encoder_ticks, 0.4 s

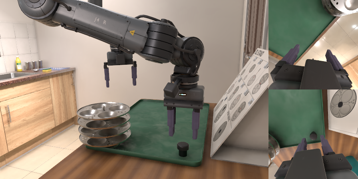R joints 18 5 -15 58 -32 -73 -44, 487 -173 71, -1 0 -100, 100 -3 -1, 50. L joints -15 15 -43 111 -12 -90 -6, 219 48 151, 0 0 -100, -89 -46 0, 94. Torso joints 697. Base. Camera 549 -706 308, -33 92 -22, 94 33 -4
2254,2104,1876,2710,1680,1222,1542,50,1876,2214,1562,3309,1912,1022,1980,94,697,0,0,2048

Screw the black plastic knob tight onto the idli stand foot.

2255,2107,1867,2698,1689,1239,1540,50,1876,2214,1562,3308,1912,1022,1979,94,696,0,0,2048
